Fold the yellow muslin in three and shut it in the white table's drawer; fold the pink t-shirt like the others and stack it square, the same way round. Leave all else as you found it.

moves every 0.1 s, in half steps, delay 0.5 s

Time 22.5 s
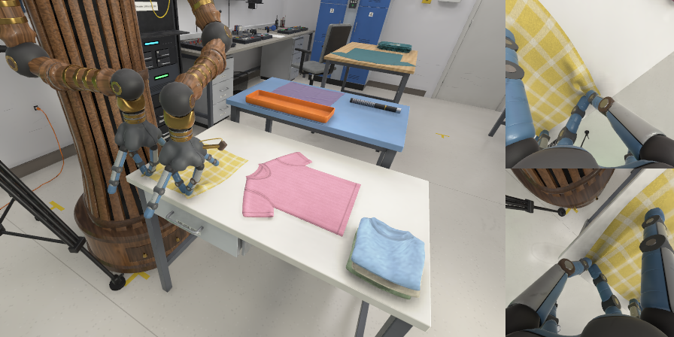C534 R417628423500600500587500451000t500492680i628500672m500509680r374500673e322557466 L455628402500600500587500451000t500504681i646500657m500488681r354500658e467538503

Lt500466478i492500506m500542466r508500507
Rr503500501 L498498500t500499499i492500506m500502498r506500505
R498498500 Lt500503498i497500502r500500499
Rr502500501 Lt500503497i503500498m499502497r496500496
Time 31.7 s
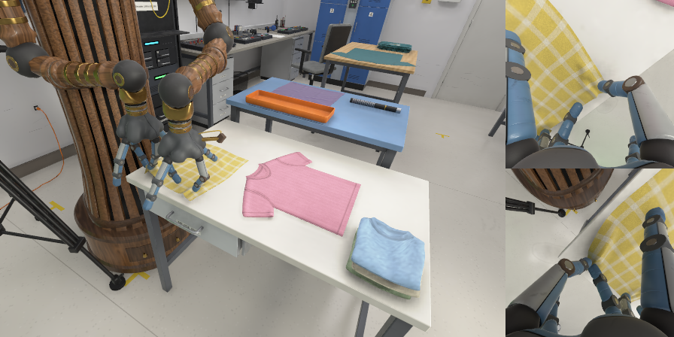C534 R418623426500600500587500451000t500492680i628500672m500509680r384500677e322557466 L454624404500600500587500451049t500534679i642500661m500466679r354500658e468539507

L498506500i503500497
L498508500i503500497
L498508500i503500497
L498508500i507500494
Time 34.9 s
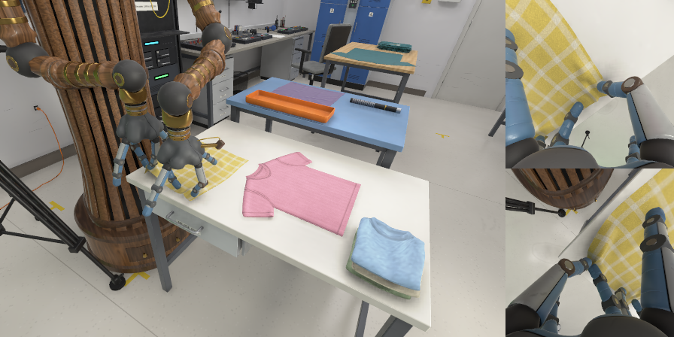C534 R418623426500600500587500451000t500492680i628500672m500509680r384500677e322557466 L453629404500600500587500451046t500533679i646500657m500467679r354500658e466539505

Lt500503501
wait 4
Lm500497501
Lt500501501m500498501
L498504502t500496500m500504500
Lt500495500
Lt500495500m500504500
Lt500496500m500504500
Lt500496500m500504500
Lt500496500m500504500
Lt500496500m500504500
Lt500497501m500499501
Lt500497501m500499500
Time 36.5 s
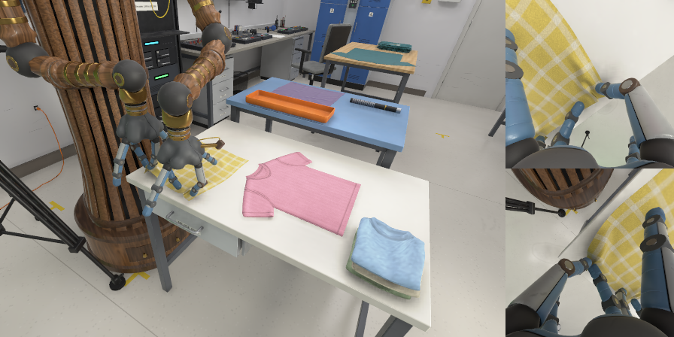C534 R418623426500600500587500451000t500492680i628500672m500509680r384500677e322557466 L453629404500600500587500451037t500528678i646500657m500471678r354500658e466539505

L500504500t500496500
Lt500496500
Lt500496500
Lt500497501m500499501
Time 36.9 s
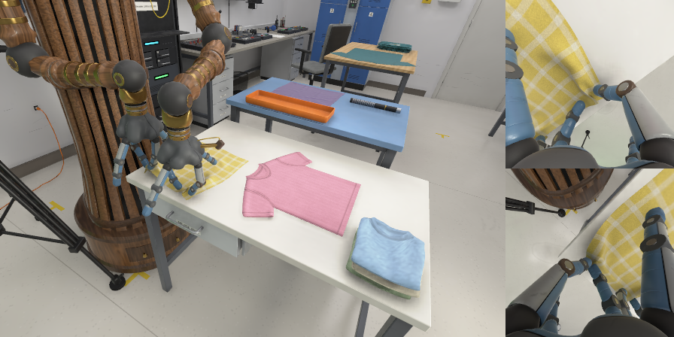C534 R418623426500600500587500451000t500492680i628500672m500509680r384500677e322557466 L453629404500600500587500451029t500522678i646500657m500474679r354500658e466539505

Lt500497501
Lt500497501
Lt500496500
Lt500496500
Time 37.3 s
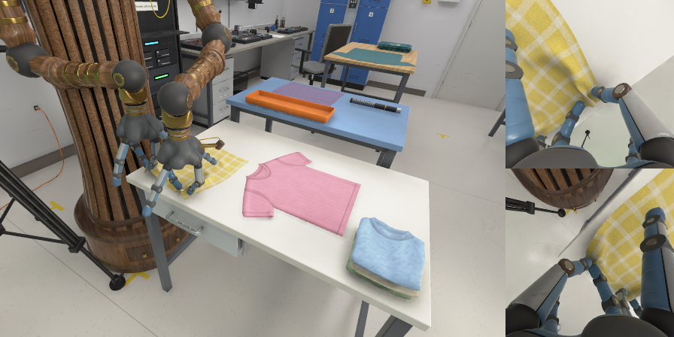C534 R418623426500600500587500451000t500492680i628500672m500509680r384500677e322557466 L453629404500600500587500451024t500516678i646500657m500473678r354500658e466539505

Lt500496500
Lt500496501
Lt500496502
Lt500496501m500502499
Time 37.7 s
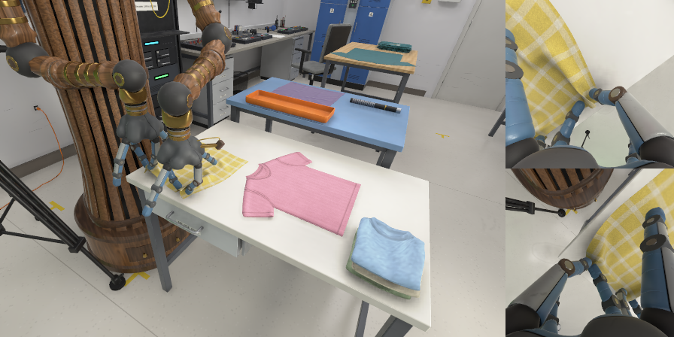C534 R418623426500600500587500451000t500492680i628500672m500509680r384500677e322557466 L453629404500600500587500451019t500511678i646500657m500472679r354500658e466539505

Lt500491493i495500504m500518492r504500504
Lt500483485i493500506m500531482r508500506
Lt500481483i492500506m500533479
Li492500506r508500506
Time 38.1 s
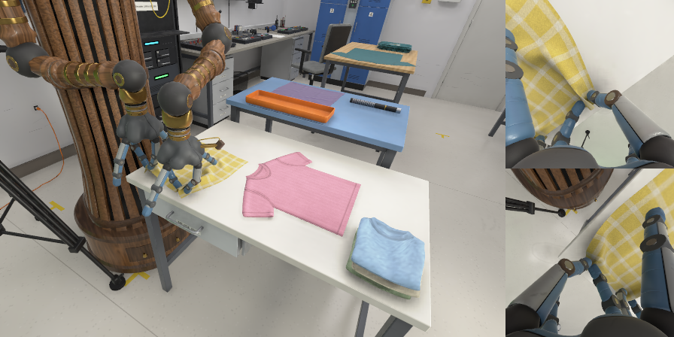C534 R418623426500600500587500451000t500492680i628500672m500509680r384500677e322557466 L453629404500600500587500451013t500505678i646500657m500473679r354500658e466539505

Lt500481486i492500506r508500506
L500498502i492500505r508500505
Li492500505r508500505
Li492500505r508500505
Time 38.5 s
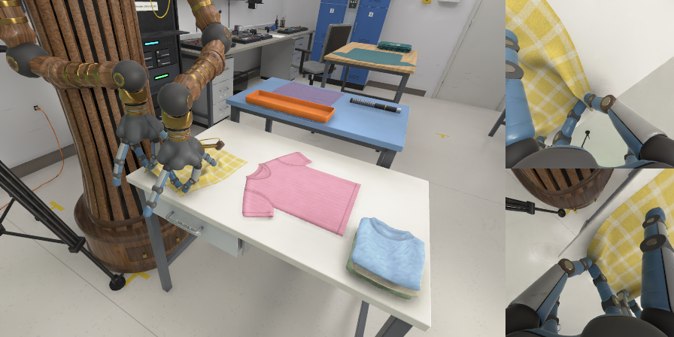C534 R418623426500600500587500451000t500492680i628500672m500509680r384500677e322557466 L453630404500600500587500451000t500498676i642500660m501480676r358500661e466539505

L498498500i492500505r508500505
Li491500505r509500505
Li491500504r508500504
Li493500503
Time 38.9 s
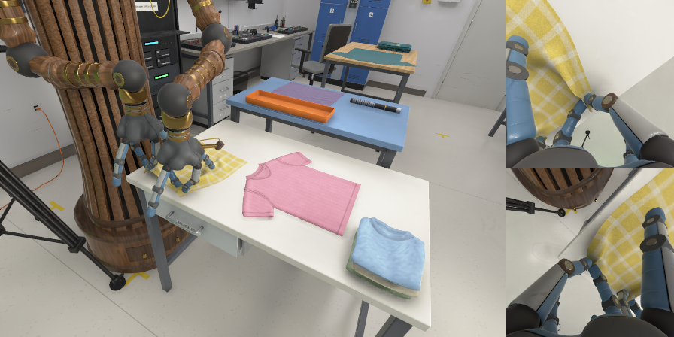C534 R418623426500600500587500451000t500492680i628500672m500509680r384500677e322557466 L453630404500600500587500451000t500498675i633500668m501481675r368500668e466539505

Lr504500502
Lr502500501
hold
L498498502
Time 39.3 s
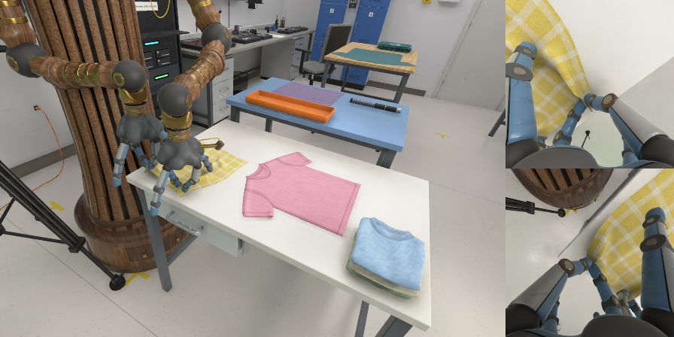C534 R418623426500600500587500451000t500492680i628500672m500509680r384500677e322557466 L453630404500600500587500451000t500498675i623500674m501481675r378500674e466539505

hold
hold
L498500500
hold
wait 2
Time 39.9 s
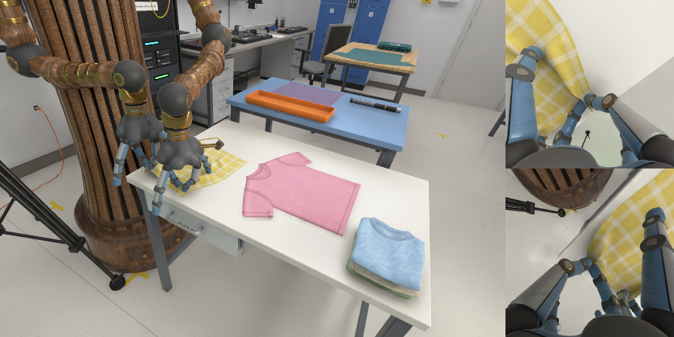C534 R418623426500600500587500451000t500492680i628500672m500509680r384500677e322557466 L453630404500600500587500451000t500498675i616500677m501481675r384500677e466539506

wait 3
L498496502
L498492502
R498498502 L500488502
L501484504
R498496502 L503480506
R500496502 L503478508
R501494504 L505478509
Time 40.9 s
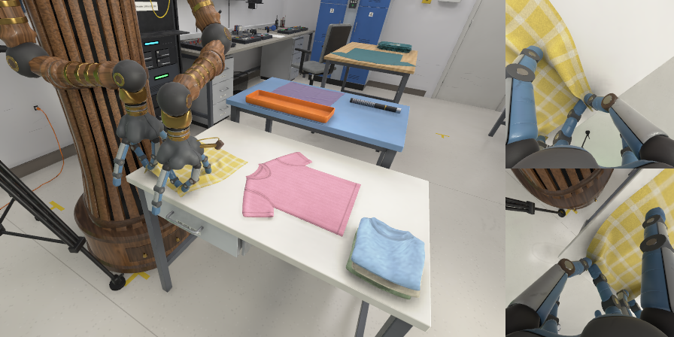C534 R418623426500600500587500451000t500492680i628500672m500509680r384500677e322557466 L452629404500600500587500451000t500498675i616500677m501481675r384500677e466540506

R501490506 L505478509
R504486512 L508476513
R506482515 L510476515
R509478519 L512478516
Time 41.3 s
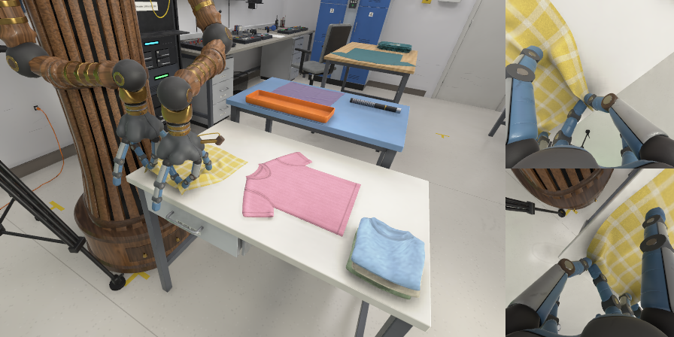C534 R418623426500600500587500451000t500492680i628500672m500509680r384500677e322557466 L453626405500600500587500451000t500498675i616500677m501481675r384500677e467540507

R511478521 L513478518
R509482521 L513480520
R509486521 L513484520
R511486525 L515486522
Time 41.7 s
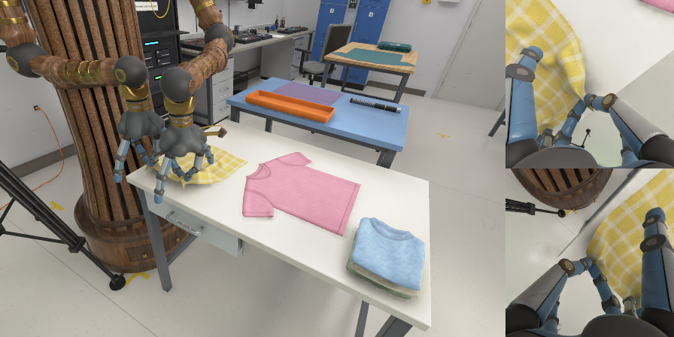C534 R419621428500600500587500451000t500492680i628500672m500509680r384500677e322557466 L455621407500600500587500451000t500498675i616500677m501481675r384500677e468540510

R512488527500500500500 L517488524
R512490527 L515490524
R509492525 L513492522
R507494519 L510494515
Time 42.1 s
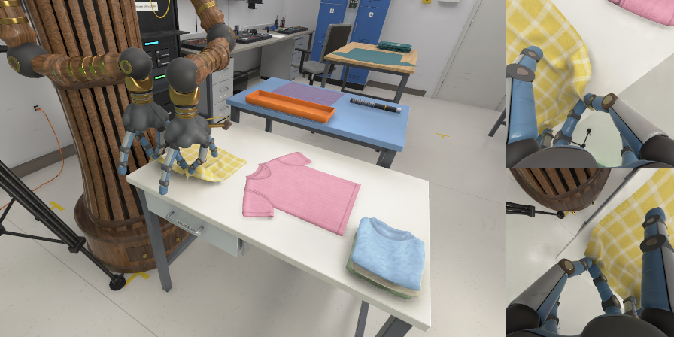C534 R422616432500600500587500451000t500492680i628500672m500509680r384500677e323557465 L458616412500600500587500451000t500498675i616500677m501481675r384500677e469540515

R504496512 L507496509
R499498506
L502498502
R496500503
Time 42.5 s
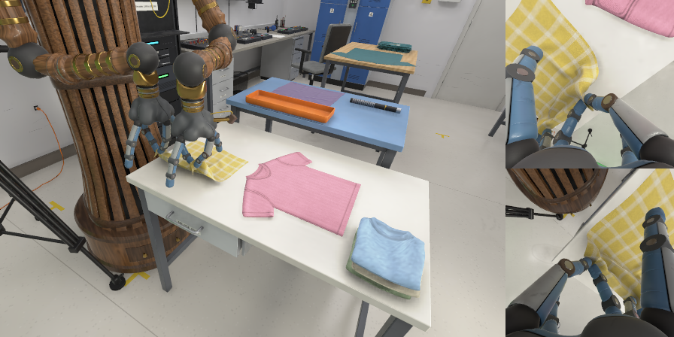C534 R425614437500600500587500451000t500492680i628500672m500509680r384500677e325557464 L461614417500600500587500451000t500498675i616500677m501481675r384500677e470541520

hold
hold
hold
hold
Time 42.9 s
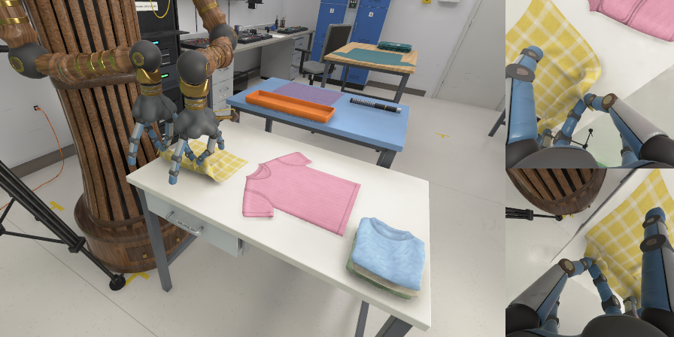C534 R426613439500600500587500451000t500492680i628500672m500509680r384500677e325557464 L462613419500600500587500451000t500498675i616500677m501481675r384500677e470541522

hold
hold
hold
hold
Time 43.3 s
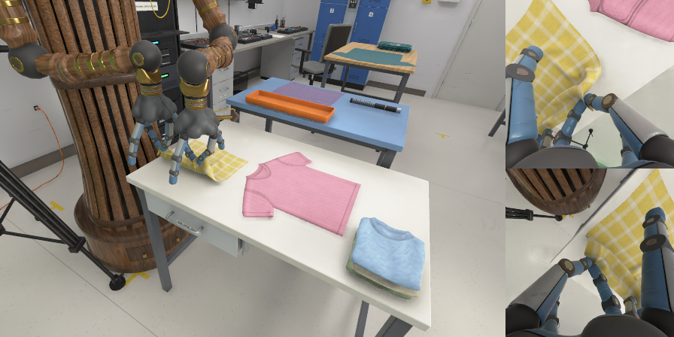C534 R426613439500600500587500451000t500492680i628500672m500509680r384500677e325557464 L462613419500600500587500451000t500498675i616500677m501481675r384500677e470541523

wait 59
Ri505500496
Ri502500499
hold
Ri485500508
Ri485500508
Ri485500508
Ri484500507
Ri484500506
Ri484500506
Ri484500505
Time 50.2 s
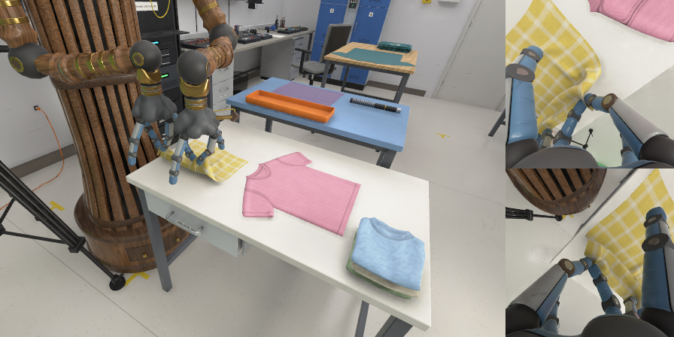C534 R426613439500600500587500451000t500492680i626500673m500509680r384500677e325557464 L462613419500600500587500451000t500498675i616500677m501481675r384500677e470541522

Ri484500504
Ri484500503
Ri488500502
Ri490500501 Li494500502
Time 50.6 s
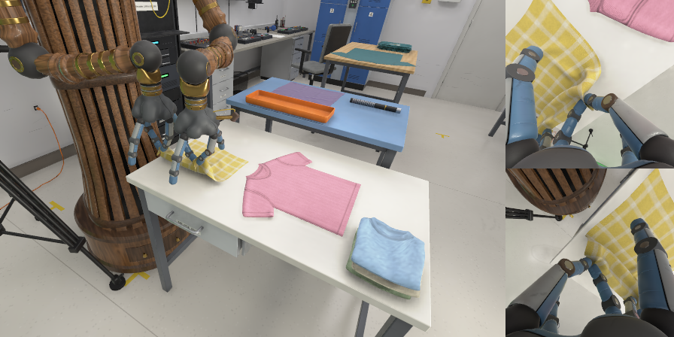C534 R426613439500600500587500451000t500492680i605500683m500509680r384500677e325557464 L462613419500600500587500451000t500498675i616500677m501481675r384500677e470541522

Ri492500500 Li491500503
Ri494500500 Li484500505
Ri494500500 Li484500505
Ri494500500 Li484500504
